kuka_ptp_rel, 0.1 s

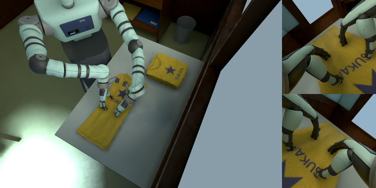R joints 114 28 -105 90 -147 97 -61, 604 -20 17, 22 15 -97, 66 -75 4, 64, tips 13 1 105, 17 77 105, 4 78 105. L joints 82 24 -38 46 110 -82 -9, 671 27 19, -21 -15 -97, -49 87 -3, 63, tips 13 -1 104, 18 -77 105, 3 -78 105. Torso joints 128. Base. Camera 1009 -8 912, -38 20 -91, 45 89 1

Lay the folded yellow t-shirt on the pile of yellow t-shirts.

R: PTP_REL {A1 -0.34, A2 -0.15, A3 -0.05, A4 -0.54, A5 -0.04, A6 -0.35, A7 -0.10}
R: GRIP(63.5)
L: PTP_REL {A1 0.14, A2 -0.35, A3 0.11, A4 -0.98, A5 0.02, A6 0.07, A7 -0.69}
L: GRIP(63.6)
